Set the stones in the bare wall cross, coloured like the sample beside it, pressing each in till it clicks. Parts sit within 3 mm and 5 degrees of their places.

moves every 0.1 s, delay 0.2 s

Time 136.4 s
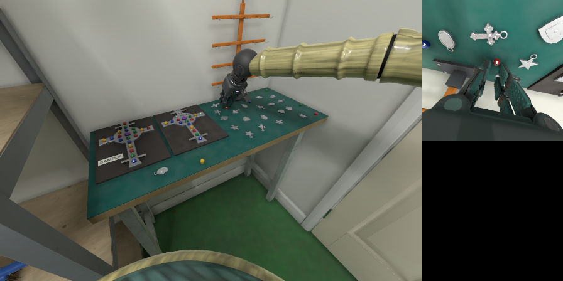C540 R517586424480583552407500463019e609518306

R500500500500500500480
hold
hold
hold
hold
hold
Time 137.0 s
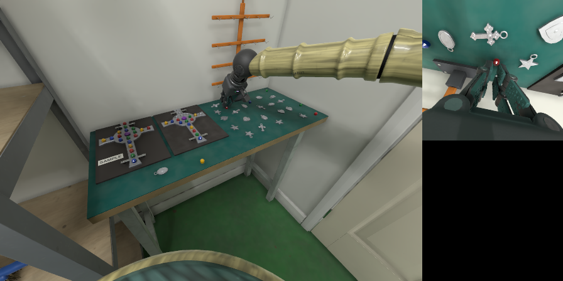C540 R517586424480583552407500463011e609518306

R500494498
R500487494
R494485487500503500500
R485488480500506500500e488475490
R472491478500508500500e476470492
R463492478500510500500
R460496480500512500500
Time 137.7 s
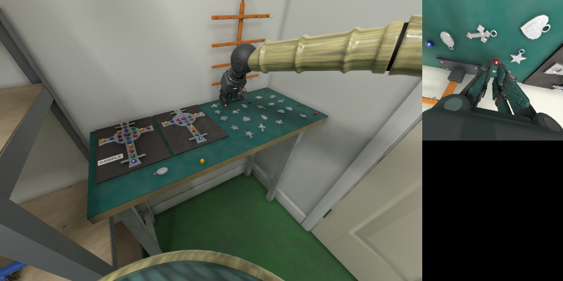C540 R514581418482583553406500467011e607511303

R460498483500513500500
R466500486500512500500
R474502489500511500500
R483502492500511500500
R488503495500509500500
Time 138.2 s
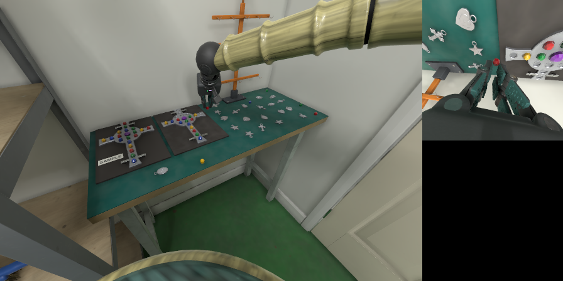C540 R494579408494583556401500488011e586497301

R494502498500505500500
hold
hold
hold
hold
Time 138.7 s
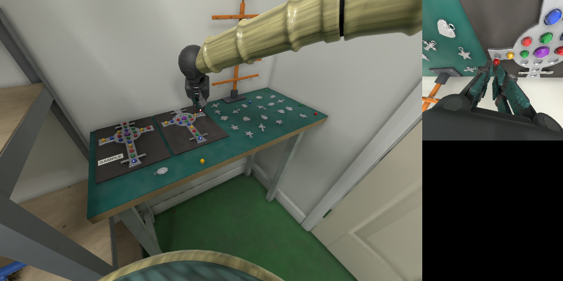C540 R489580406501583556400500502011e577494301

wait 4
R500504499
R499509499
R499510500
R500508500
R501511501
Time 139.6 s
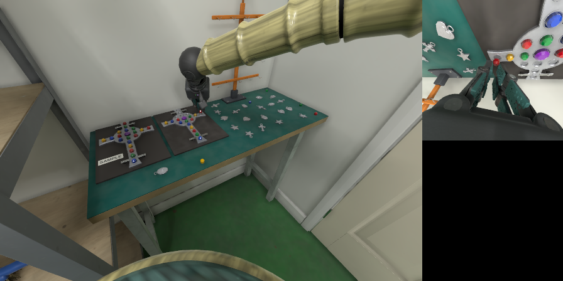C540 R489582406501583556400500501011e577494302

R500514502e495503503
R500516502
hold
hold
R500506501
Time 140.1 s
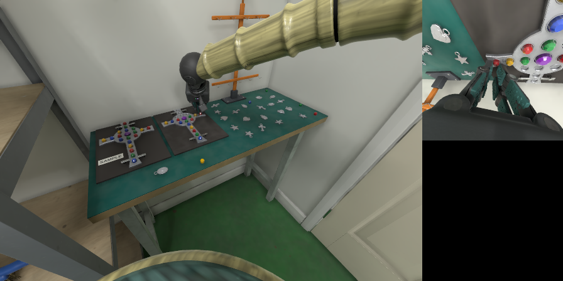C540 R489584406501583556400500501012e576494303

R500499500
R500498499
hold
hold
R500498499500500500510
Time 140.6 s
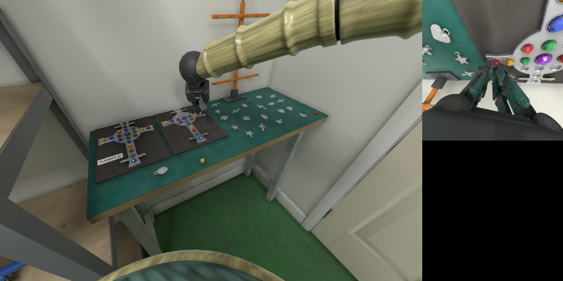C540 R489584406501583556400500501011e576494302

R500498499500500500508
hold
hold
hold
hold
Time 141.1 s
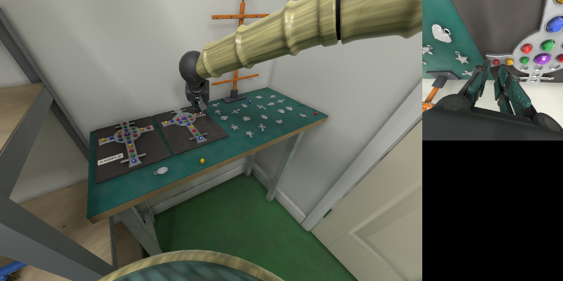C540 R489584406501583556400500501020e576494302

R500493500
R500486496
R501483482498496500500
R501484467497491500500
R502488455496487500500
R502492449495485499500
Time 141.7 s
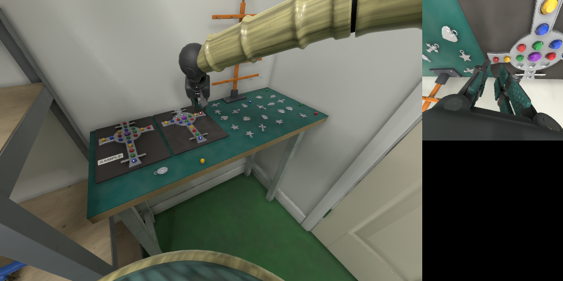C540 R489578400498584555400500497020e579492299

R502497446495484499500e534496482
R502500445494483499500e533499483
R501503445494482498500e533505487
R501506446494482498500e532509490
R501508445494483498500
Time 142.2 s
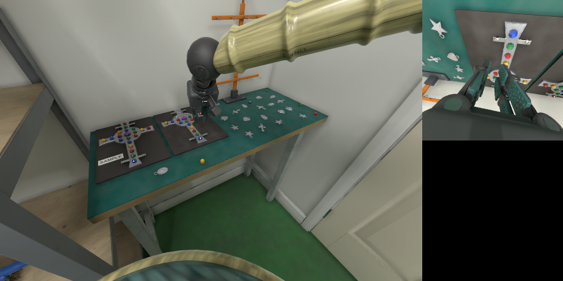C540 R490576373485588545405500469020e597489289

R501509446494483497500
R501512452494483497500
R500512461495484497500
R499511473496486497500
R499510482496489498500
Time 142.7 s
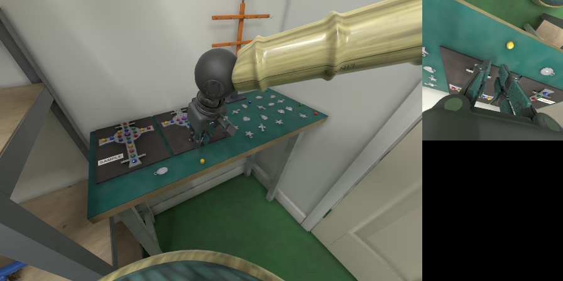C540 R491580345478592532419501441020e611494285

R499506491497493499500
hold
hold
hold
hold
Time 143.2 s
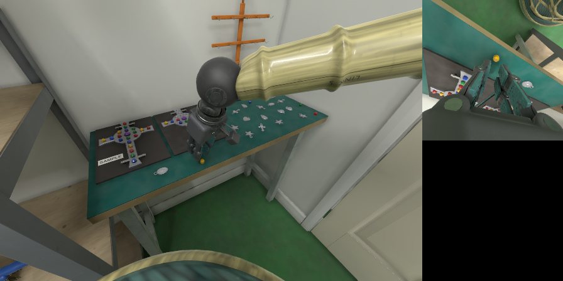C540 R491583339476594525428500430019e615499287

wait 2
R500504500
R500508501
R500509501e497499501
R500507500e497498500
R499504500e498500501
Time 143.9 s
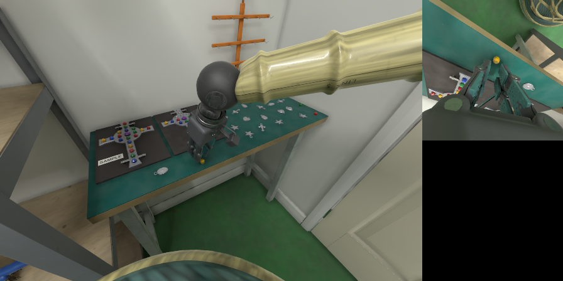C540 R491585339476594524428500430020e615500287

R500502501
R500501501
hold
hold
R500500500500500500480
hold
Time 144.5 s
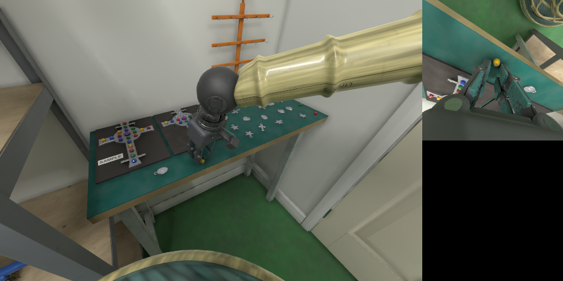C540 R491587339476594524428500430020e614499288

hold
hold
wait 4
R500492499
R499484502
R493480515500502500500
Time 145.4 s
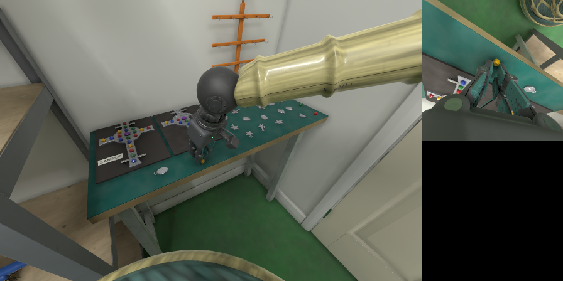C540 R491587339476594524428500430011e614499288

R485481530500503500500
R479485542500504500500
R477490547500505500500e468500521
R477493549501505500500
R476496549501506500500
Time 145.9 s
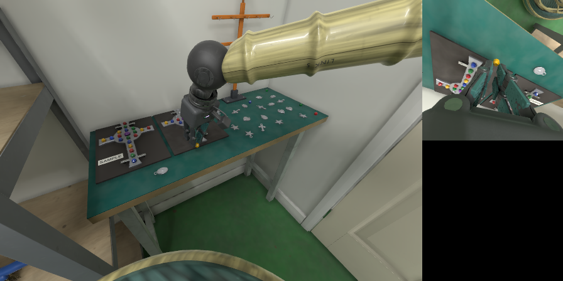C540 R485578350477594525426500433011e608499292

R476498549501506500500
R476501550501506500500e462507522
R476503550502506500500
R477505548502506500500
R480507542501506500500
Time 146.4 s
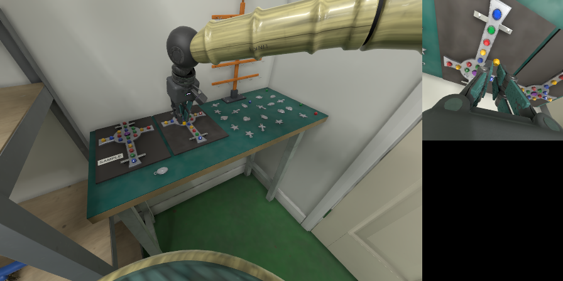C540 R472576377480594526419499441011e588502305

R483509535501505500500
R488509525502504500500
R493508516501504501500e486503505
R497505507e493499501
R499501502501501500500e498499500
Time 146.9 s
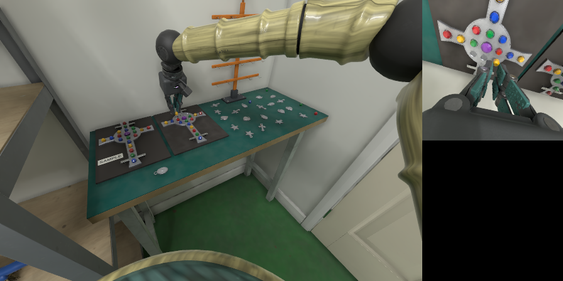C540 R462580398483594529414500449011e571509315

hold
hold
hold
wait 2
R501505500
R501510500
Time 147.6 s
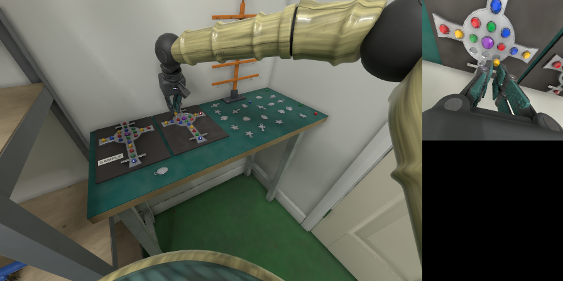C540 R461581400483594530413500451011e569509315

R500511500
R499509500
R499512501
R499516502
R499517502
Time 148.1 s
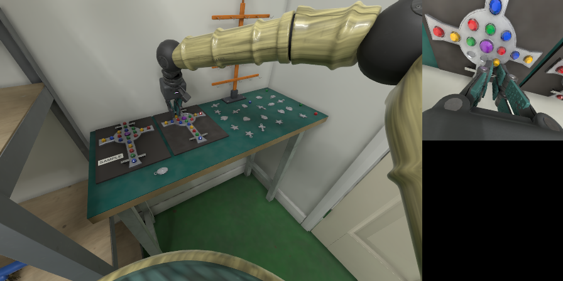C540 R462585400483594530413500451011e570511316

hold
hold
R499507501
R500500500
R500498500
Re499496498
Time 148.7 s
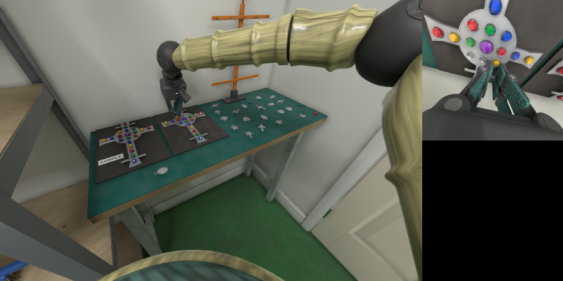C540 R462585400484594530413500451011e570511317

hold
hold
R500498500500500500510
R500498500500500500508
hold
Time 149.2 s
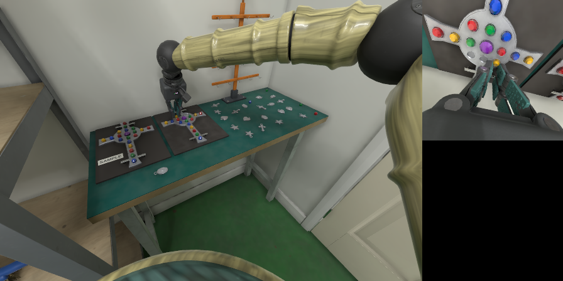C540 R462585400483594530413500451011e570510316

hold
hold
hold
R501494500
R503488500
R516485502501501500500
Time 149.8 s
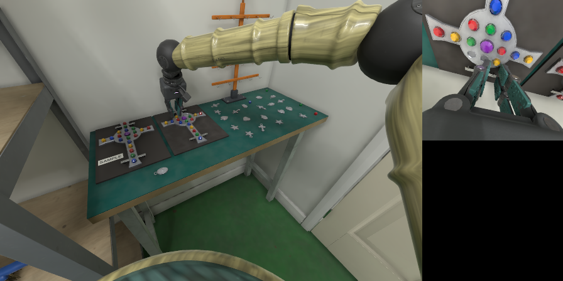C540 R462585400483594530413500451020e570510316

R530486504501502501500
R542488506502502502500
R547491508502503501500e536496487
R549494510503504501500e535496486
R549495512503504501500e534499487
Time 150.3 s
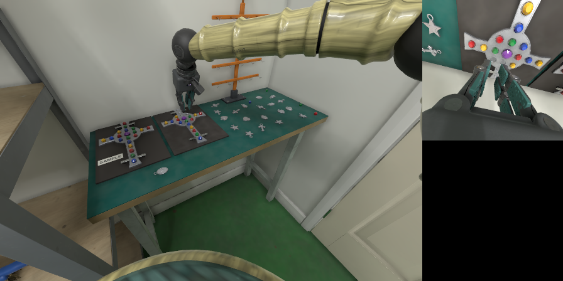C540 R476578402483593533411500454020e580508312

R550497512503503501500e534501487
R549499514503504501500e532503488
R549500516503504502500e530505489
R548501517503504502500
R548502519504504501500
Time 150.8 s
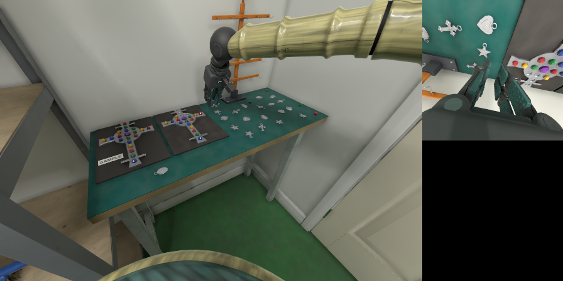C540 R503576409483590539408500460020e598508305

R546502521504504501500
R544504523503504501500
R545505525503505501500
R543506527504504501500
R540507528504504501500e510512501
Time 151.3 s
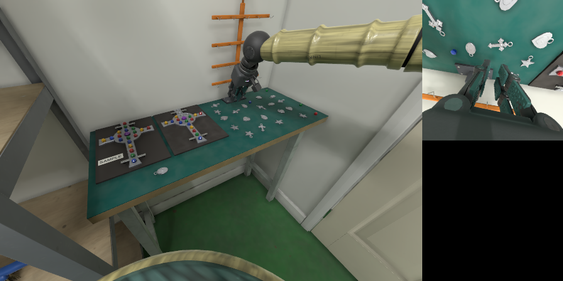C540 R528577421483587546406499467020e612514301

R531509526504504500500
R523508522503503500500
R516507516503503500500
R510505511503503500500
R504502505
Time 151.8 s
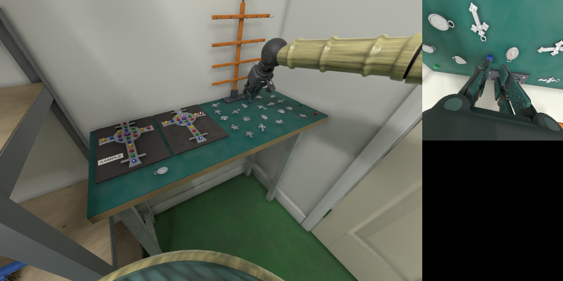C540 R546581434485584552404500473020e618521302

R501501502
hold
hold
hold
hold
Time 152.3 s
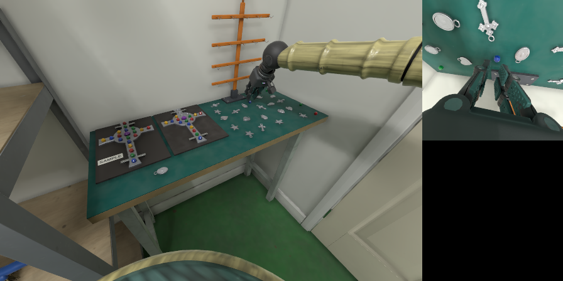C540 R548583436487583554403500475020e618522303

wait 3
R499503501
R498506502
R498508503
R499507502
R500505501
R500502501
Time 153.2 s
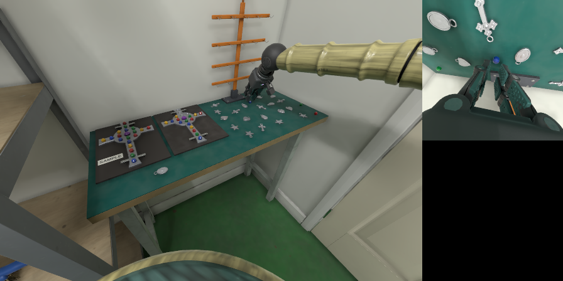C540 R547585437487583554403500475020e617523304

hold
R499500500
hold
hold
R500500500500500500480
hold
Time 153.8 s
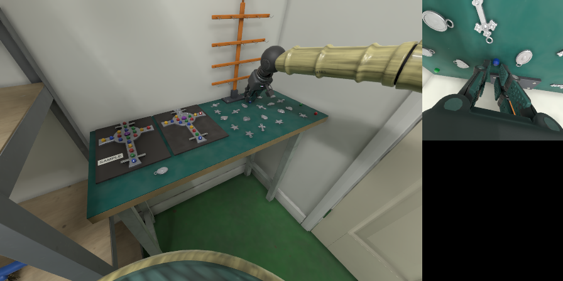C540 R547586438487583554403500475020e617524304

hold
hold
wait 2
R500492497
R499485492
R492482481500501500500
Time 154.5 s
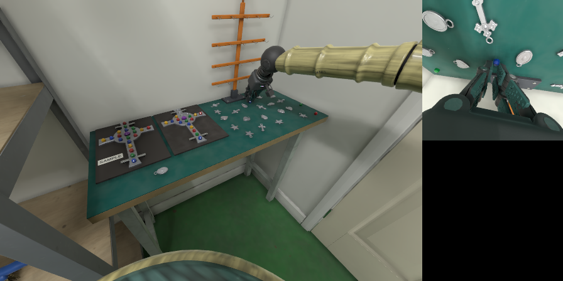C540 R547586438486583554403500475011e617524304

R481484472500502501500
R469485469500503500500e491471487
R461488470499504500500e482470492
R455492473499504500500e477473496
R453494476500504500500e473476499
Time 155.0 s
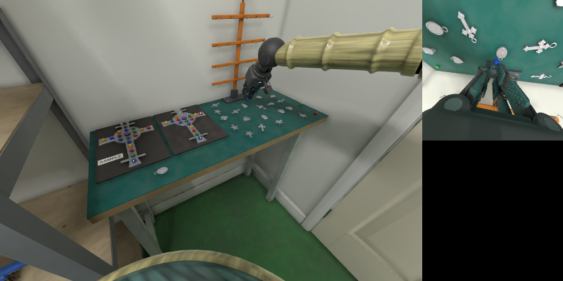C540 R539578427488582555402500478011e616514298

R452496478500504500500e469478501
R451497480500504500500
R450498482500504500500
R449499484499504500500
R448501485499505500500
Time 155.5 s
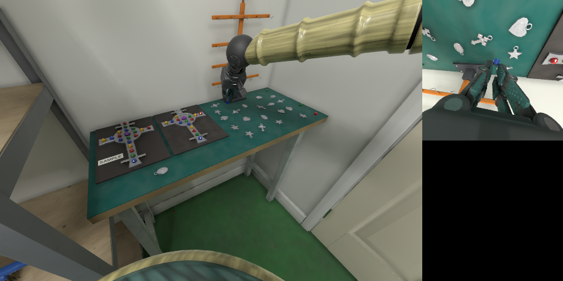C540 R515575414492583556401500486011e601501297

R449503486500505501500
R449504487501504501500e456490506
R450505489500503500500e455492506
R456506491500504500500
R465507494500504500500
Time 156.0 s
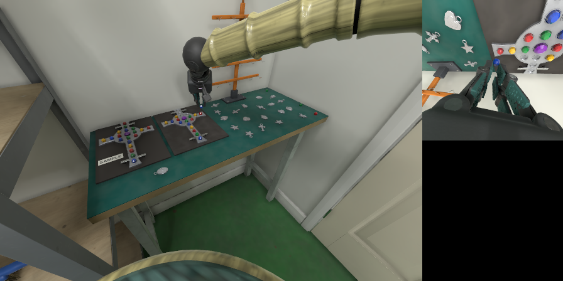C540 R487576405497583556400500495011e579494301

R476507495500503500500
R484506497500502500500
R492503499
R498501500
hold
